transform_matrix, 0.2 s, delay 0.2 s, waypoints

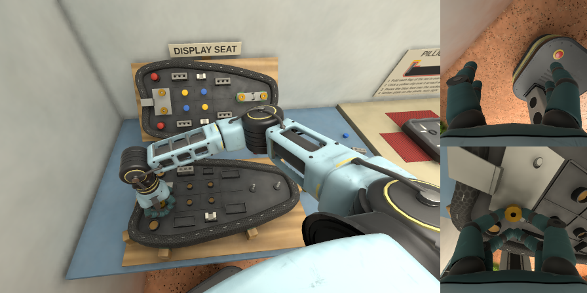R 396 22 889, -9 -1 -100, 3 -100 0, 20, tips 19 -18 130, 19 18 131, -19 5 127, -19 -6 127. L 64 319 485, 0 0 -100, 48 -88 0, 112, tips 19 66 131, 19 -66 131, -19 -66 131, -19 66 131. Base. Head -29 50. Camera 120 -36 1452, 56 -31 -77, -48 -88 0
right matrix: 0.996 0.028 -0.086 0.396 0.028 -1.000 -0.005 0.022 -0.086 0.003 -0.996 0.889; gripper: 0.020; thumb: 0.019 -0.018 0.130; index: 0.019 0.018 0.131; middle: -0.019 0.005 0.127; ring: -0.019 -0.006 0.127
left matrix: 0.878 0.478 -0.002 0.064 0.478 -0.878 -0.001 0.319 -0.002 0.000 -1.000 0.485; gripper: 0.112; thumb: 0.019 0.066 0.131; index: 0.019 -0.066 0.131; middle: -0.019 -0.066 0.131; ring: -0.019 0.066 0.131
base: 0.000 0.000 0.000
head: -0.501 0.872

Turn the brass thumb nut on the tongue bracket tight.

right matrix: 0.919 -0.386 -0.080 0.397 -0.385 -0.922 0.032 0.030 -0.086 0.001 -0.996 0.890; gripper: 0.007; thumb: 0.019 -0.018 0.129; index: 0.019 0.017 0.131; ring: -0.019 -0.005 0.127
left matrix: 0.885 0.465 -0.001 0.064 0.465 -0.885 0.000 0.319 -0.001 0.000 -1.000 0.484
head: -0.497 0.872
